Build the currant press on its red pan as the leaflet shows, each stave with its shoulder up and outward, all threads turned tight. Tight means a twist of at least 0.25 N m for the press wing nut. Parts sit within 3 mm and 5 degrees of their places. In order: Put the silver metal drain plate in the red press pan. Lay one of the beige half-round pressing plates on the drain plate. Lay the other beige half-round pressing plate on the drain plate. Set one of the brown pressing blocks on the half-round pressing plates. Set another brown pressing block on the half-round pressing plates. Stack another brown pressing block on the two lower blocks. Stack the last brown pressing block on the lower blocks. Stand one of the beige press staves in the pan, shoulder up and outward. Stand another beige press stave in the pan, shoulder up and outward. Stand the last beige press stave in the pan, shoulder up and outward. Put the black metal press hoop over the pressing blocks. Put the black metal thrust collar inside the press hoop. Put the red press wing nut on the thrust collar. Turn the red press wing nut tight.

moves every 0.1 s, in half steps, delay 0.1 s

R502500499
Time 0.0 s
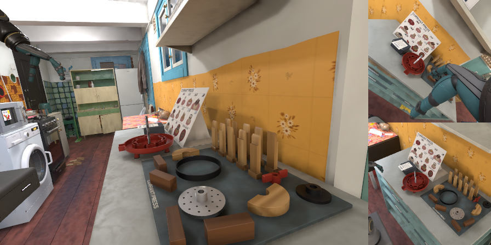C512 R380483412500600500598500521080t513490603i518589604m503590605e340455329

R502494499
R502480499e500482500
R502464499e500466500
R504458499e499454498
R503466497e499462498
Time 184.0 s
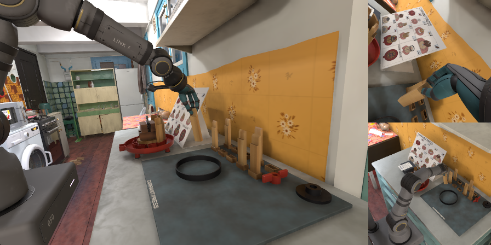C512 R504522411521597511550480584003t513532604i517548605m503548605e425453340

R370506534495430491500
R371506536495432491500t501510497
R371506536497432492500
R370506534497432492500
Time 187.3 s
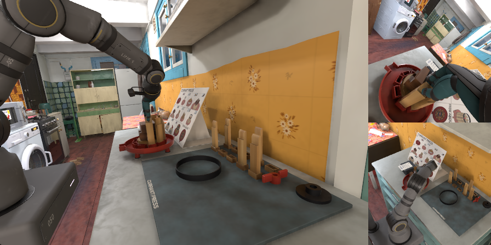C512 R461529430493599512465486593003t513531604i517547605m503548605e433459342

hold
R502506499
R502514499498500501500
R502520499
R502520499
hold
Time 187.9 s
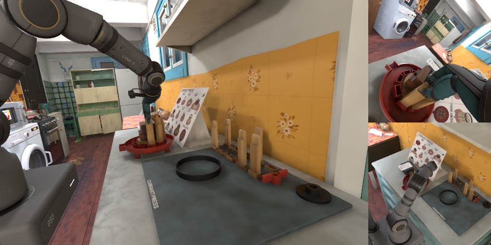C512 R461531430493599511465487593003t513531604i517547605m503548605e434459343

hold
hold
hold
R501484497
R499468498502500499500
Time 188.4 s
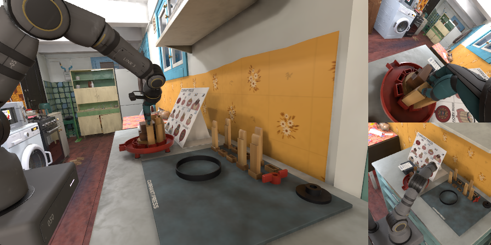C512 R461533430492599511465487593003t513531604i517547605m503548605e435460343

R496458495504500494500
R490462491509502488500
R479478482516502473500
R470492475521502463500
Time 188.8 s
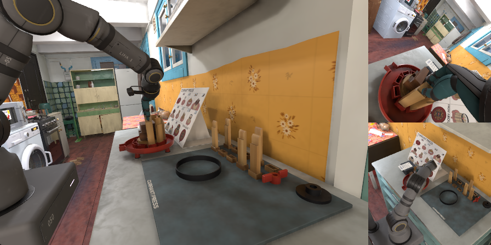C512 R461528430495599513465486593003t513531604i517547605m503548605e432457341

R467502474522502460500
R475506477518502466500
R486506486
R495504491503500490500
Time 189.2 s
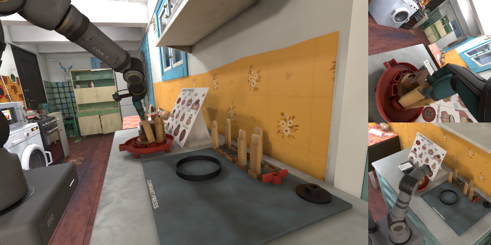C512 R456527427516596525463483591003t513531604i517547605m503548605e421451335

hold
hold
R502498499
hold
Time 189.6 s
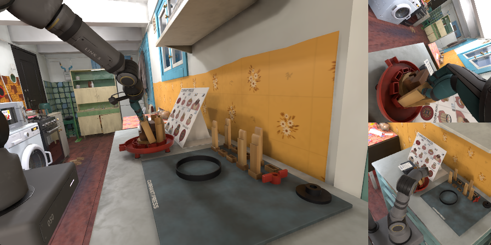C512 R456527426520594526463483591003t513531604i517547605m503548605e419450334

R501498502503500501500
R501498502505502502500
R500504500
R500508500
R499512498501500502500
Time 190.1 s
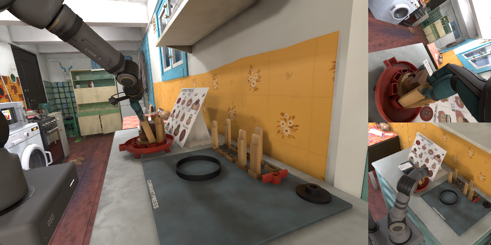C512 R456527426520594527463481591003t513531604i517547605m503548605e419450334

R499510498
R497506499499500503500
R496502501495500504500
R502498506491500512500
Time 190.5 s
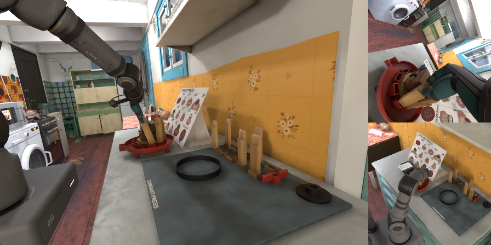C512 R455529426519594528464481591003t513531604i517547605m503548605e421451334

R511494507490498519500
R520494510488500526500
R527494509488500526500
R527496511488500526500
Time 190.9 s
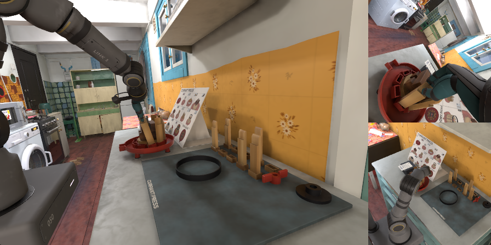C512 R456529427510597523465482592003t513531604i517547605m503548605e424452336

R529498511488500526500
R525500510489500523500
R520502508491500516500
R512504504
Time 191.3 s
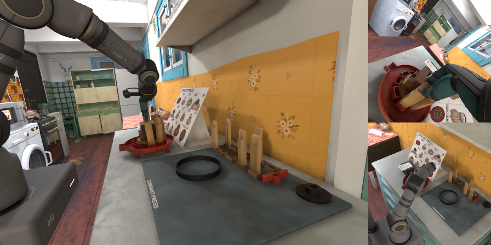C512 R460529429495599515467484593003t513531604i517547605m503548605e431457340

hold
hold
hold
R500506500
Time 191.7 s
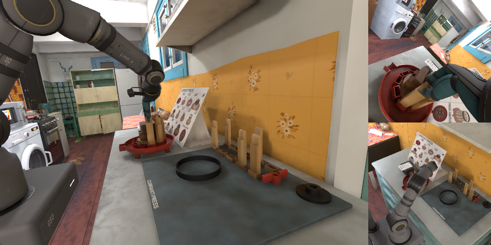C512 R461529430492599513468485593003t513531604i517547605m503548605e433458341

R500514500
R502520499
R501520497
hold
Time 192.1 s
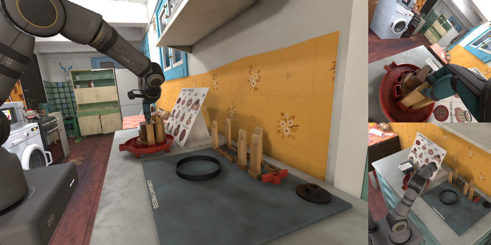C512 R461532430492599513468485593003t513531604i517547605m503548605e434459342

hold
R502500499
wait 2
Rt500507498i500495498m500498499
Rt500502500i500498500m500499500
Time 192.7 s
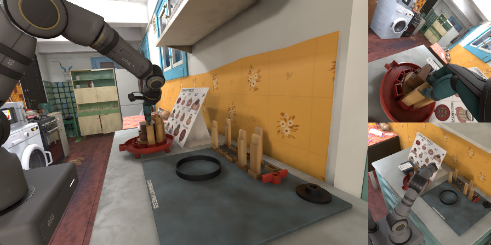C512 R461533430492599513468485593003t513531604i517547605m503548605e435459342

Rt500499500i500501500m500501500
Rt500499500i500502500
Rt500499500i500502500m500502500
Rt500498500i500503500m500503500
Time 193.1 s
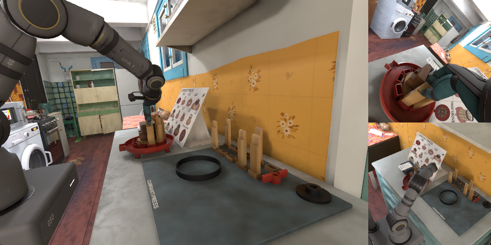C512 R461533430492599513468485593006t512529605i517549605m503549605e435459342

Rt500496500i500504500m500505500
Rt500496500i500504500
hold
Rt500498500
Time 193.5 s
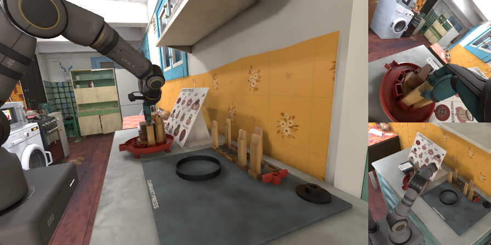C512 R461533430492599513468485593014t512526605i517553605m503553605e435459342

R499496498i501501500m500501500
R501480497
R505462496501502502500
R529442481500514500500
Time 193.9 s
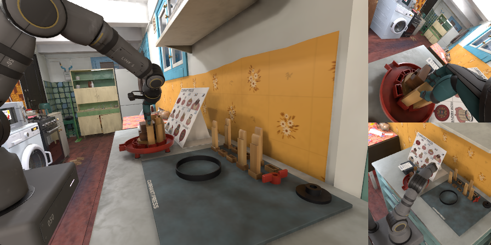C512 R461531430492599513468485593017t512525604i518554605m503555605e434459342

R554438461498530501500
R586450437497546499500
R602472423497554499500
R614492414497560497500
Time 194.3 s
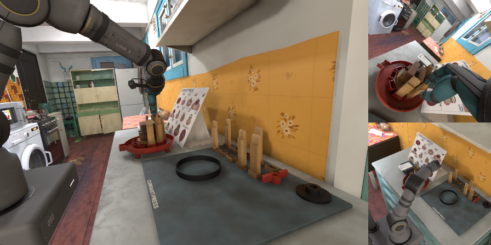C512 R471522423494599514485486598017t512525605i518554605m503555605e430456339

R617502411496562499500
R616504409496562499500
R616506409496562499500
R616504409495562498500
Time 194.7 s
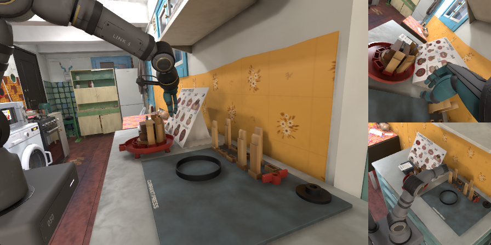C512 R490522408499599513520488597017t512524605i518554605m503555605e427454335

R617506411495562498500
R617506411496562499500
R617506411496560499500
R617506411496560501500
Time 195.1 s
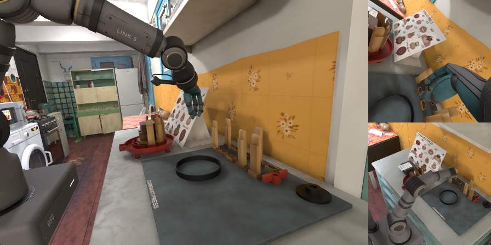C512 R510523393504599509553490584017t512524605i518554605m503555605e429455334

R615506412496562501500
R616506414496562501500
R616508416496562499500
R614516423494560500500
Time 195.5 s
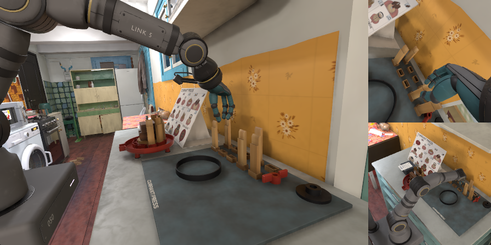C512 R530524378505600506579492560017t512524605i518554605m503555605e435459335

R607524436496556501500
R579534461496542501500
R548538485498526501500
R521530499497512499500
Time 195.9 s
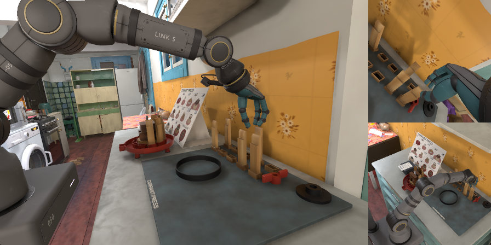C512 R546528368505600502594495534017t512524605i518554605m503555605e444467340

hold
hold
hold
hold
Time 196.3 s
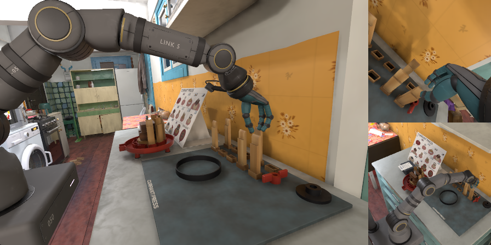C512 R548531368505600501595495531017t512524605i518554605m503555605e446470342

R500500500
hold
R498500501
R498502501
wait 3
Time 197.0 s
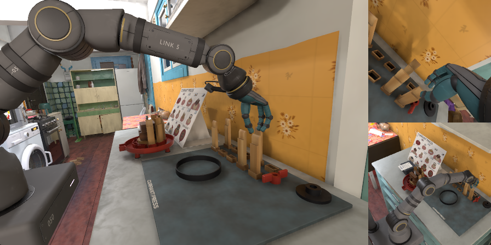C512 R548532369505600501595494531017t512524605i518554605m503555605e446470343

hold
R499512498
R499524498
R499536498
R500534500
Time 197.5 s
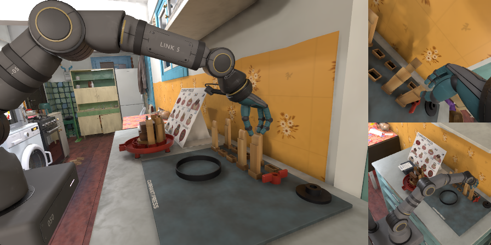C512 R547534368505600501595495531017t512524605i518554605m503555605e446470343

R500524500
hold
hold
hold
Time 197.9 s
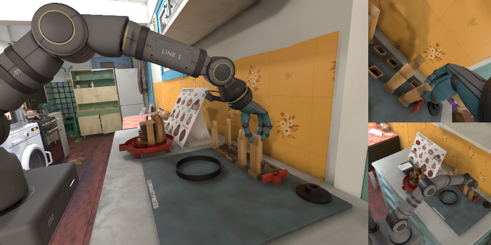C512 R547538368505600501595494531017t512524605i518554605m503555605e447472343

Rt501503500i500497500m500498500
Rt501505500i500495500m500495500
Rt500505500
Rt500505500i500495500m500495500
Rt500505500i500495500m500495500
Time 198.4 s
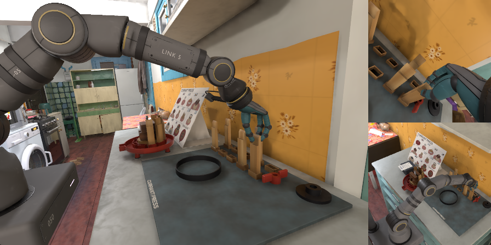C512 R547538368505600501595494531008t513529605i518550605m503550605e447472343

Rt500505500i500495500m500495500
Rt500501500i500499500m500499500
Rt501505498i499497498
Rt501510496i499495497m500498498
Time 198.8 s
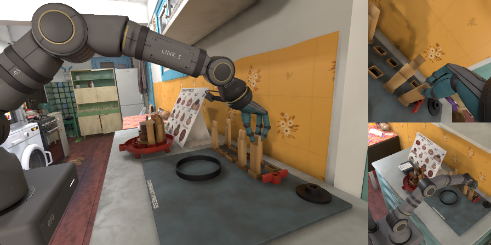C512 R547538368505600501595494531005t513530605i518548606m503548606e447471343

Rt501513495i499493497m500497498
R499498498t501511496
R497484497m500496498
R489468498i500492497
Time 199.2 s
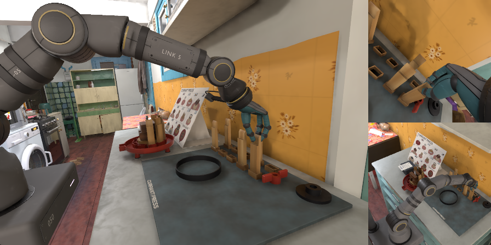C512 R547538368505600501595495531003t513532604i518548605m503548605e447471342

R468456505
R442454517497496499500
R410464533495492498500
R385476546492490496500
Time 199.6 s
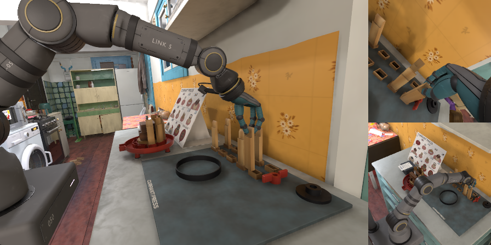C512 R541532370506600501595494532003t513531604i518547605m503548605e442466343

R368484554492488495500
R363488556492488495500
R361488557492486495500
R361490557492486495500
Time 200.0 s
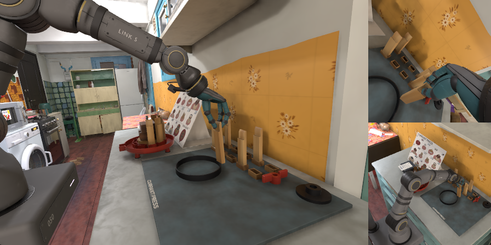C512 R520529379510599497592492539003t513531604i518547605m503548605e426455344

R362490558492486495500
R362490558492488495500
R362490560490488495500
R364490564492488495500
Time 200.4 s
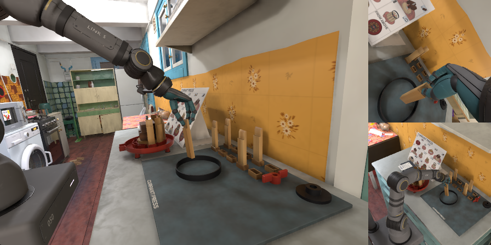C512 R494527390515599492588491547003t513531604i518547605m503548605e406447340

R368490571492488495500
R373492578494490494500
R380494586494490494500
R385496593494490496500
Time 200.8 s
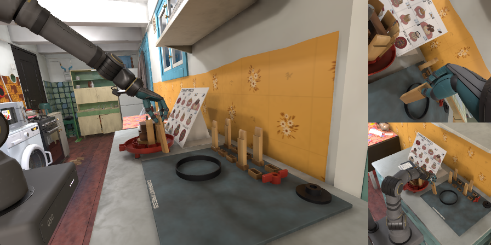C512 R474526400518598490584490553003t513531604i518547605m503548605e401446335

R392496601494492496500
R398498605497492497500
R401500608497494497500
R403500609497494497500
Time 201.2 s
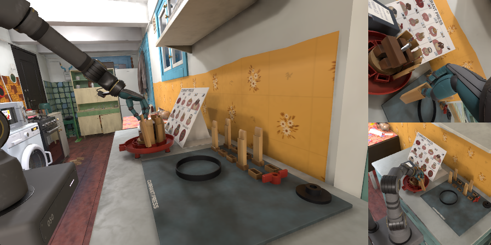C512 R456525417522597488582489557003t513531604i518547605m503548605e400446339

R406500606497494497500
R413500600497494497500e482522574
R437508580
R463512556
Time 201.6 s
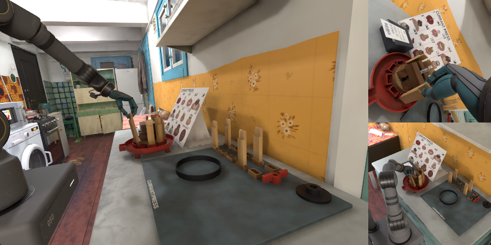C512 R440525435524596486579489560003t513531604i518547605m503548605e399449351

R487512530502498499500
R498506511
hold
hold
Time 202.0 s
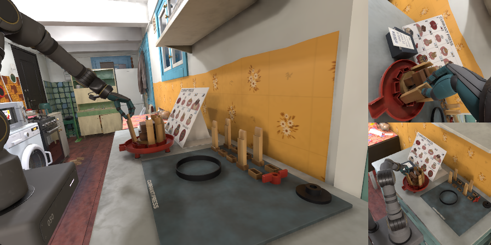C512 R437527441525596487579488560003t513531604i518547605m503548605e397452358

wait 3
R503498497
hold
hold
R506498498496502501500
R508500499494502502500
R509506501
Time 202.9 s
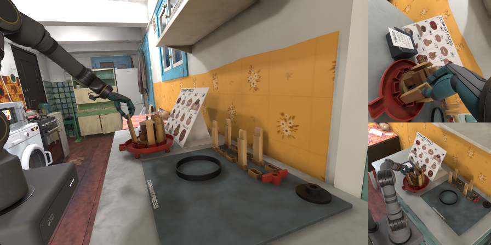C512 R437527441525596486579488560003t513531604i518547605m503548605e397452358

R506510500
R504512499
R502512499
R501506502501500502500
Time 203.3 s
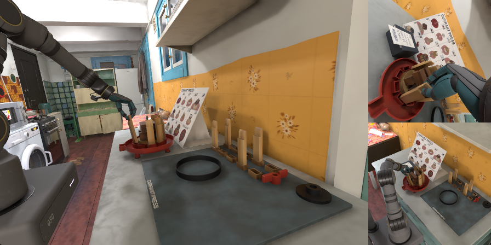C512 R438528441524596484579490560003t513531604i518547605m503548605e397453359

R502502506502500506500
R506496500509500512500
R512494491514500516500
R519494482519500518500
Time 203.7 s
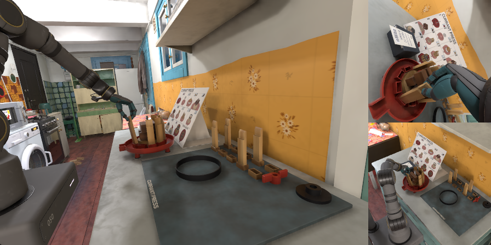C512 R438529442521597485580491560003t513531604i518547605m503548605e398453360

R522494477522500520500
R523496477523500522500
R522498477522500520500
R520500480517500517500
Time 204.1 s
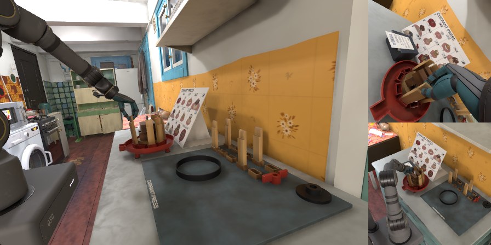C512 R441529439511599497580493559003t513531604i518547605m503548605e399450354

R515502484513500512500
R509502490
R506502494
R503502497501500502500
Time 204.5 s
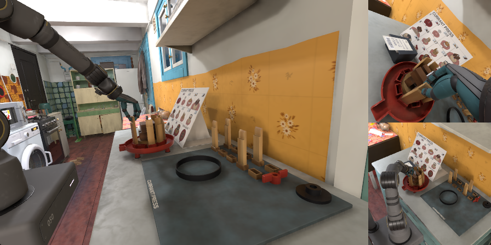C512 R443529437502600506581495559003t513531604i518547605m503548605e401449350

hold
hold
hold
R502506499
R502514499
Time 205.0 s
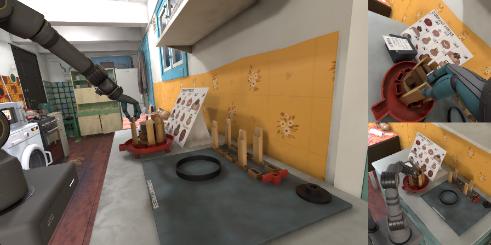C512 R443530437502600506581495559003t513531604i518547605m503548605e401449350

R501520497
R501518497
R503512497
hold
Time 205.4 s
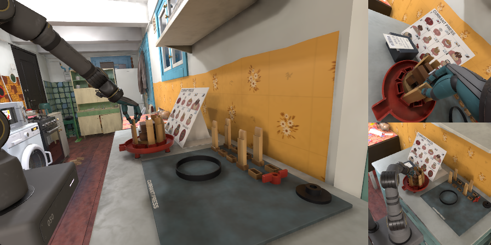C512 R443532437502600506581495559003t513531604i518547605m503548605e401449351

hold
R501500497
hold
Rt500508498i499495499m501497499
Rt500503499i500498499m500499499
Rt500499500i500501500m500501500
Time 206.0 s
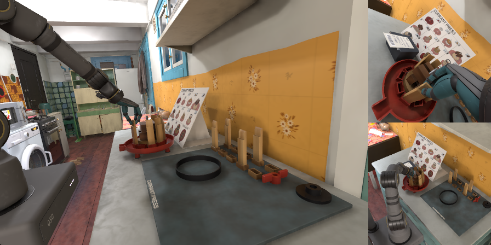C512 R443533437502600506581495559003t513531604i518547605m503548605e401449351

Rt500499500
Rt500498500i500502500m500502500
Rt500498500i500503500m500503500
Rt500495500i500505500m500505500
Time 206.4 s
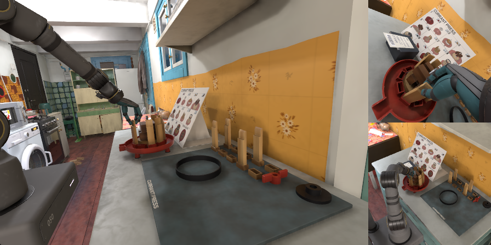C512 R443533436502600506581495559007t512529605i518549605m503549605e401449351

hold
hold
Ri499502500
R502496499
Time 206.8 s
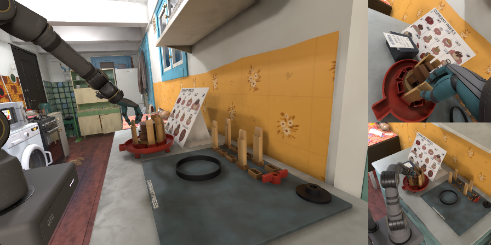C512 R443533436502600506581495559016t512525605i518554605m503554605e401449351

R502480499
R507462495
R529444485500502500500
R557438469500504500500
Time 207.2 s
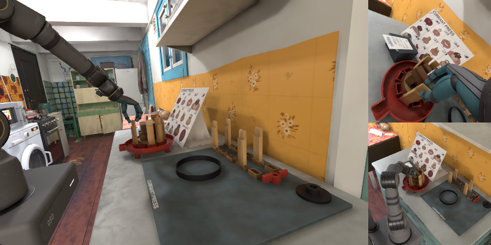C512 R444530436502600506581495559017t512524605i517555605m503554605e401449350

R587450454500508500500
R608470440499510498500
R620488431497510499500
R625498427497510499500
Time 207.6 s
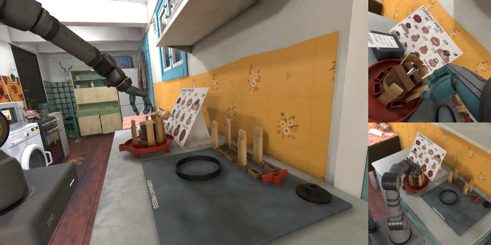C512 R458522429502600506583495555017t512524605i517555605m503554605e402448345

R625502427500510500500
R625504427499512498500
R623504428499512498500
R623506428499512498500
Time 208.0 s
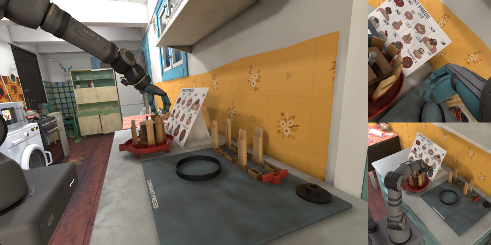C512 R478522417503600504587495550017t512524605i517555605m503554605e406448345

R625504427499510498500
R625504427499510498500
R624504425499510498500
R622506426499512498500
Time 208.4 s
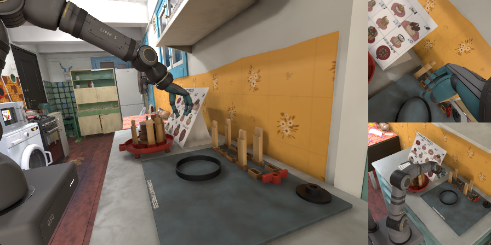C512 R499523405504600504589495545017t512524605i517555605m503554605e414450347

R622506426499512498500
R623506428499510498500
R623506428499510498500
R622508431499510498500
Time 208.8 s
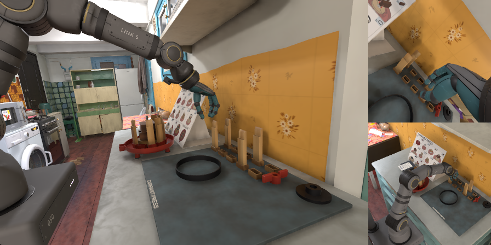C512 R520524393504600503592495539017t512524605i517555605m503554605e425455348

R618514438499512498500
R608522451499510498500
R579532471499508498500
R547536489
